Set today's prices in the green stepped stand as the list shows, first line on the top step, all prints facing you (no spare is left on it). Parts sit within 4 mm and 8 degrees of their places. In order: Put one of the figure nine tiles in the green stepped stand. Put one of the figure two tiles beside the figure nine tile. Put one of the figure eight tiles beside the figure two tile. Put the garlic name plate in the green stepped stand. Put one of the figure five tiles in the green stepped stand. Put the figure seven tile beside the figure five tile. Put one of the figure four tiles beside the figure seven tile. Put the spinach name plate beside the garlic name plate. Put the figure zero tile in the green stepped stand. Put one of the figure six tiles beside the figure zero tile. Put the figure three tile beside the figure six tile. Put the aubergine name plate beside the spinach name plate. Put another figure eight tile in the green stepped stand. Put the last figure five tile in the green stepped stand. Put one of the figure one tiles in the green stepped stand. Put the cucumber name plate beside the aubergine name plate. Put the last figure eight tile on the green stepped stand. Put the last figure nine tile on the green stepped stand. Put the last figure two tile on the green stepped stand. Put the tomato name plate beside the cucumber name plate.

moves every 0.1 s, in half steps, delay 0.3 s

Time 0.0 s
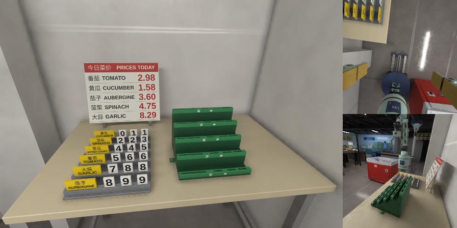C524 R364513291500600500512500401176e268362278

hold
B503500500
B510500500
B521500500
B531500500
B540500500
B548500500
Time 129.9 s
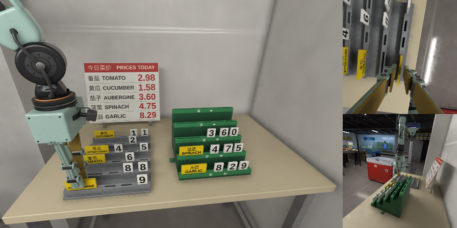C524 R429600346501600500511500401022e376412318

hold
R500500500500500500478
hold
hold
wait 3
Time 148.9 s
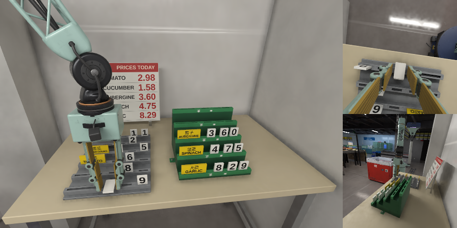C524 R450604347501600493401501488046e390422324

R501490490534500504500
R502492492534500504500
R501494493535500506500
R502494492537500505500
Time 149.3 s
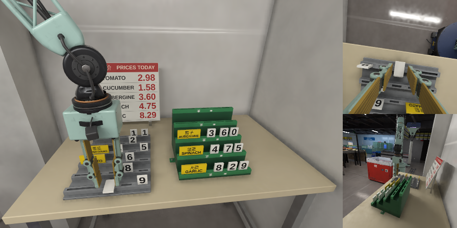C524 R450600347500600503401500488046e388419317

R502494492537500505500
R502494492537500505500
R502494492540500505500
R502494492540500505500
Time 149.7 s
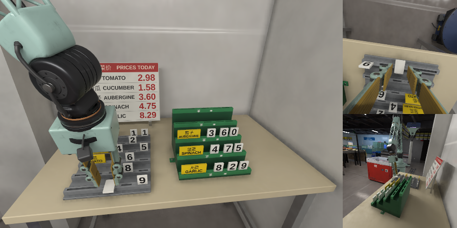C524 R450599345497596527401500488046e391418305

R505498488535500506500
R504504486532500505500
R504514486522500502500
R502520492510500501500
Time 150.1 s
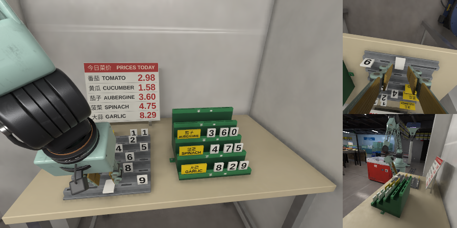C524 R450597344494586551401500488046e398422293

R499516498
hold
hold
hold
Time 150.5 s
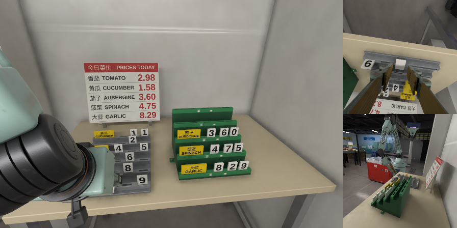C524 R451599341492577564401500487046e407428285

hold
R500504500
R502508499
R502510499
R500508500
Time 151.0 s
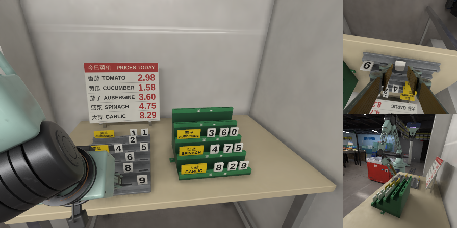C524 R451600341492576564401500487046e408429285

R500508500
R500510500
R500510500
R500510500
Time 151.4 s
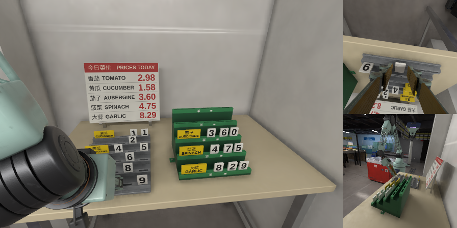C524 R451602341492576564401500487046e410430285

R500510500
R500510500
R500508500
R500506500
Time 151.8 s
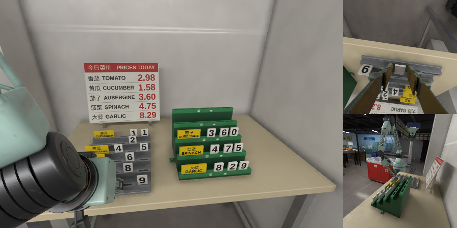C524 R451604341492576564401500487046e411431285

hold
hold
R500500500500500500460
R500500500500500500460
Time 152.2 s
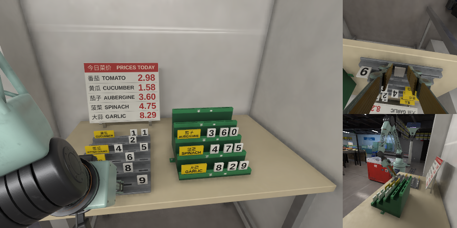C524 R451606341492576564401500487046e413433285

R500500500500500500460
R500500500500500500467
hold
R500496500
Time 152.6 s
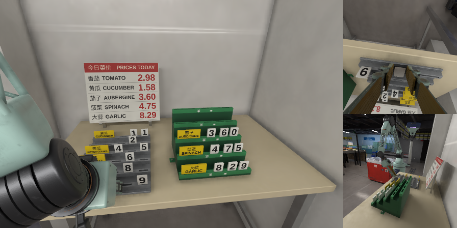C524 R451606341492576564401500487033e413433285

R500492500
R500486500
R500482500
R500472500
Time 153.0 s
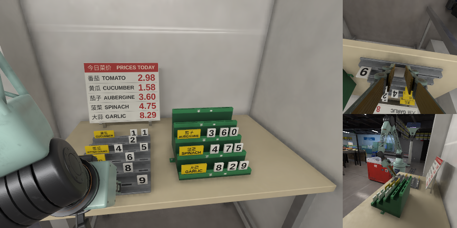C524 R451606341492576564401500487031e413432285

R499464503500500500500
R499468503493500499500
R499478503480500497500
R498486505471500498500
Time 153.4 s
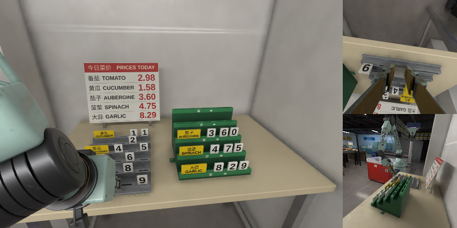C524 R451602341492577564401500488031e409429285

R498488505464500497500
R498490505461500496500
R498492505460500495500
R500492504460500495500
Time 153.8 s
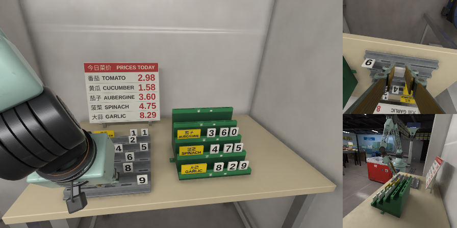C524 R451596342493583555401500488031e400422290

R500494504460500495500
R500494504461500496500
R501496506463500495500
R501496506463498495500
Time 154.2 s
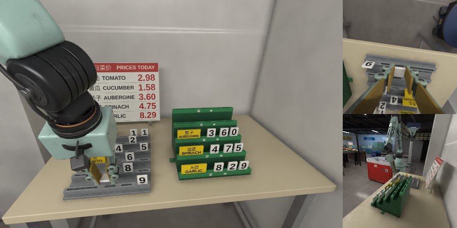C524 R450594343496595530401499488031e389417301

R499496507460498495500
R499498507460500495500
R499498507460500495500
R501498506460500495500
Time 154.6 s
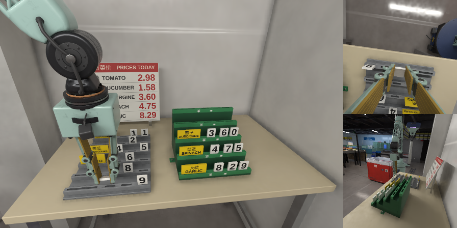C524 R450593344498600505401499488031e384416313

R499498507460500495500
R498498505460500495500
R499498507459500493500
R499500507460498495500
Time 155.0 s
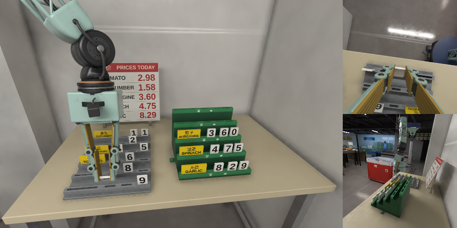C524 R450592345502597477401499488031e383419327

R499500510459498495500
R498498508459500495500
R499500510460500495500
R499502514463500495500
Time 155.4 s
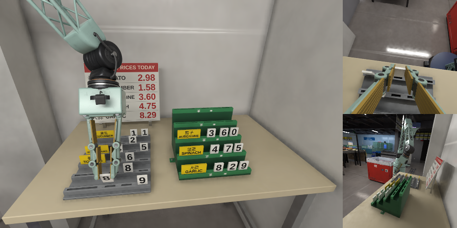C524 R450591346506587452401500488031e385427342

R497506520470500496500
R496514518480498497500
R497522511490498499500
R498520505
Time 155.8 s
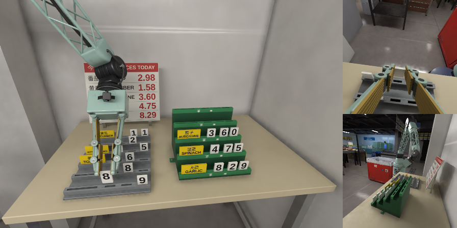C524 R450591349508571430401500489031e389438358

R499510503
hold
hold
hold
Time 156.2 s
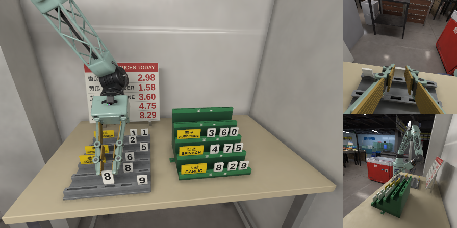C524 R450594352509564424401500488031e391446366

R500504500
R501508502503502501500
R501510502
R500510500
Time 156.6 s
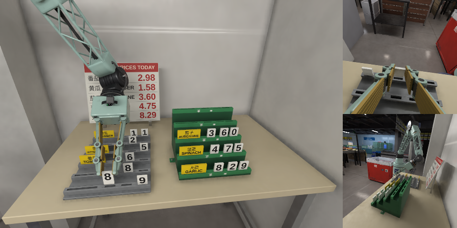C524 R450595352509565424401500488031e391446366

R501510502
R501510502
R500510500
R500508500
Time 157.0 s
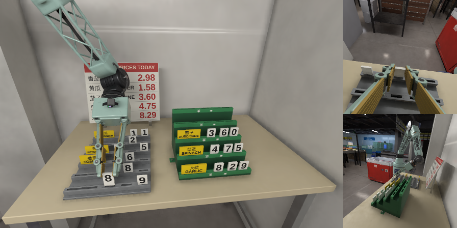C524 R450597352508566425401500489031e392447366

R500508500
R500510500
R500512500
R500510500
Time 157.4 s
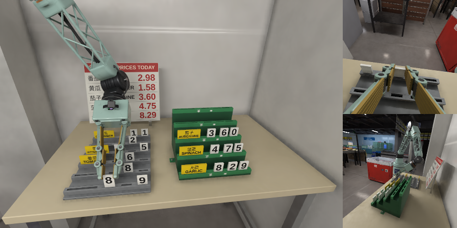C524 R450599352508565425401500489031e393448367

R500506500
R500504500500500500515
hold
hold
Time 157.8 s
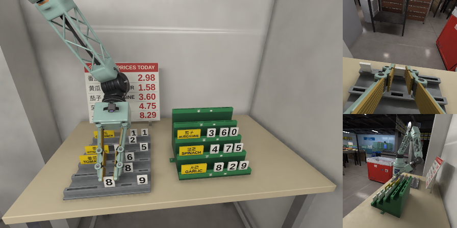C524 R450601352508565425401500489031e394449368

hold
hold
hold
hold
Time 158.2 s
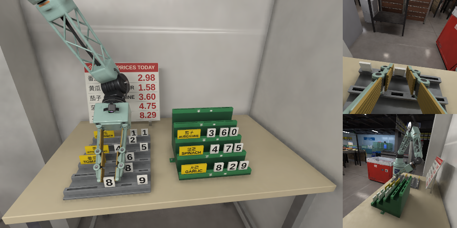C524 R450602352508565425401500489046e394450368

hold
hold
R500480500
R500460500
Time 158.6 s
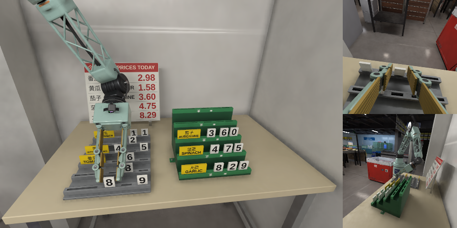C524 R450602352508565425401500489046e394450368

R498450501
R500456500501498502476
R500468500505490509500
R500480500510480515500
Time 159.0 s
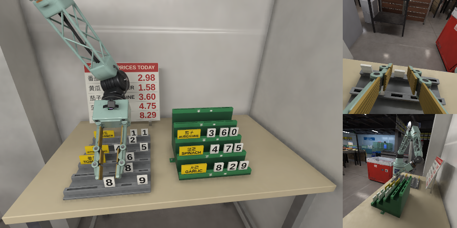C524 R450597352508566425401500489046e392447367

R499486498512474518500
R501488497515472519500
R501490497515472519500
R501490497516472516500
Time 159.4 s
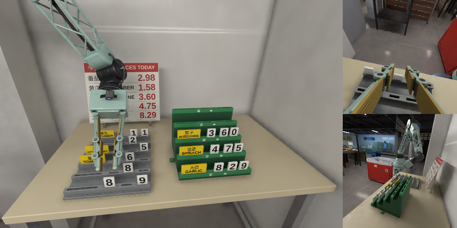C524 R450590352510569429402495481027e388439361

R499492498516472516500
R498492497516470516500
R500494496515468515500
R498496492514468513500
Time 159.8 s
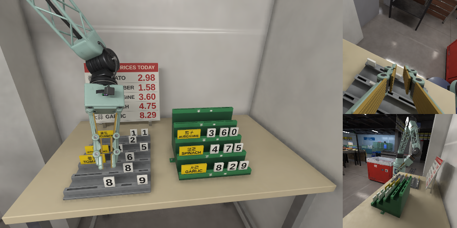C524 R450588352515578439410485459022e382430353

R499500494514468513500
R499500494514468513500
R499502494515468510500
R499504494515468510500
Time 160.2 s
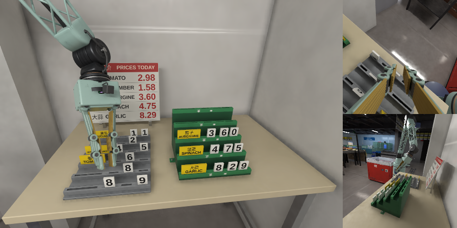C524 R449587351519585452425481437022e377422343

R500506496514468508500
R500506496514466508500
R498506497513466507500
R499508498514466504500
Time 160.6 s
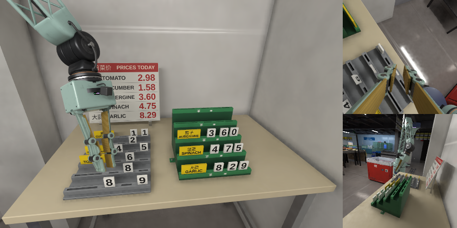C524 R449587349522591465445482418022e374417335

R499508498514466504500
R501508497513466502500
R501510497513464502500
R499510498512464500500
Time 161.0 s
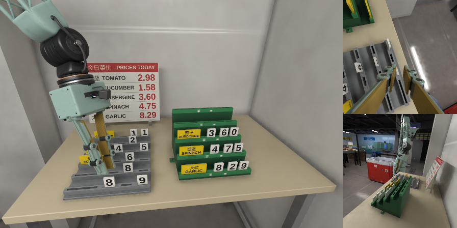C524 R449589349525595480469488406022e371413327

R499512498512466500500
R497518499509468500500
R500530500506480499500
R500542500
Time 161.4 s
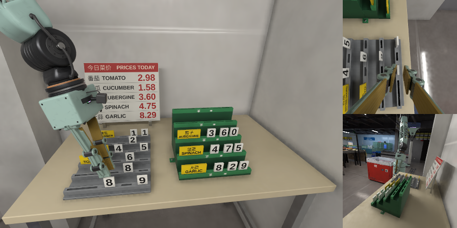C524 R449591348527596495496496400022e371411320

R502540499
R500528500
R498514501
hold
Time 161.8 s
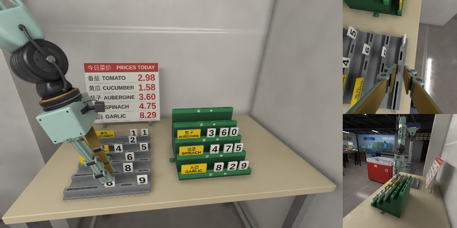C524 R449598348528596503512500401022e376413319

hold
hold
R500500500500500500478
hold
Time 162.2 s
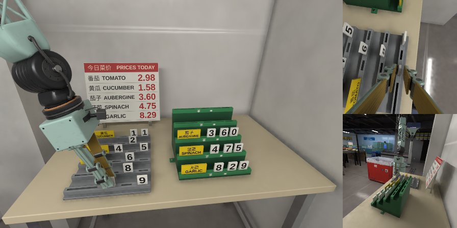C524 R449601348528596503512500401022e379415321

hold
hold
hold
hold
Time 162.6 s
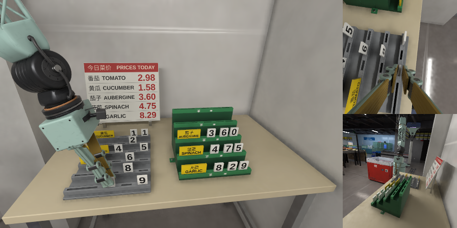C524 R449601348528596503512500401008e379415320

R500496500
R500480500
R500456500
R503428501
R509408504
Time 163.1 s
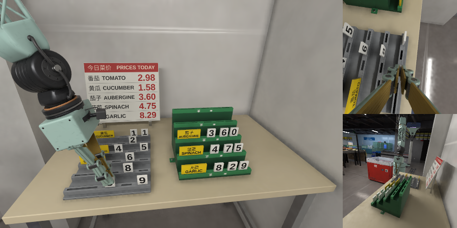C524 R449601348528596503512500401005e378415320

R530408518
R556422531
R579448543
R593470549
